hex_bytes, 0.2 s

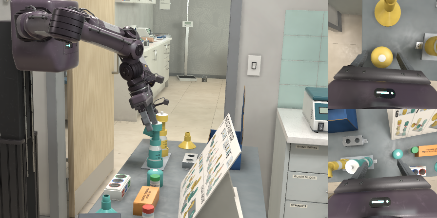R -31 414 1586, 37 93 -6, -15 0 -99, 87. L -4 582 1992, 37 93 -7, -19 0 -98, 86. Base. Camera 1471, 1 22 98, 100 -3 0

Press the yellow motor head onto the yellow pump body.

7879699DA74D80E9A036D8007F980D80080080036E800800800
